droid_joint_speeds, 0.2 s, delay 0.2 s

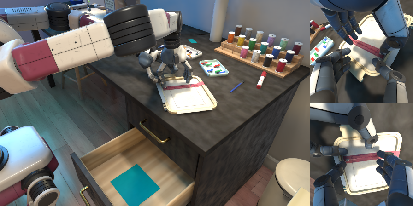R joints 151 42 55 83 -76 -72 66, 750 -324 410, 10 -7 -99, 84 -52 12, 76, tips 0 -48 145, 23 46 147, 0 46 146, -23 46 146. L joints 123 -5 78 60 103 22 -129, 762 -271 399, 30 -78 -55, -91 -7 -40, 52, tips 0 36 145, 23 -35 146, 0 -35 146, -23 -36 147. Torso joints 23. Camera 158 -850 889, 54 59 -61, 74 -67 0

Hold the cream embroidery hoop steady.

[-0.09, 0.04, 0.07, 0.04, -0.10, 0.02, 0.05, 0.39, 0.000, 0.000, 0.000, 0.000, 0.000, 0.000, 0.000, 0.000, 0.000, 0.000, 0.000, 0.000, 0.03, 0.00, -0.01, 0.02, -0.01, 0.00, 0.03, 0.55, 0.000, 0.000, 0.000, 0.000, 0.000, 0.000, 0.000, 0.000, 0.000, 0.000, 0.005, -0.002, -0.004]
